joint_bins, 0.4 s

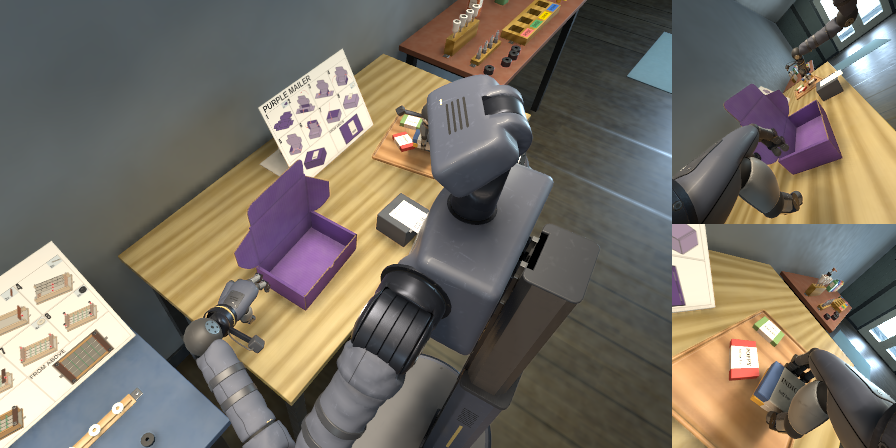R joints -12 43 26 91 14 -76 58, 371 -661 78, 0 1 -100, 27 -96 -1, 50, tips 16 15 124, 21 79 126, 4 79 125, -13 78 122, -28 76 109. L joints 6 42 -10 110 93 -70 -59, 428 175 161, 8 -37 -93, -20 91 -37, 60, tips 14 -9 124, 24 -84 125, 6 -84 125, -10 -41 66, -21 -39 60. Torso joints 788. Base. Camera -32 545 1161, 34 -53 -78, -85 -53 0

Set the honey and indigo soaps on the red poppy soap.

148 161 112 71 204 191 22 92 128 128 128 128 128 128 128 128 128 128 128 128 128 128 128 128 128 128 128 128 128 128 160 128 128 128 128 128 128 128 128 128 128 128 128 128 128 128 128 128 128 128
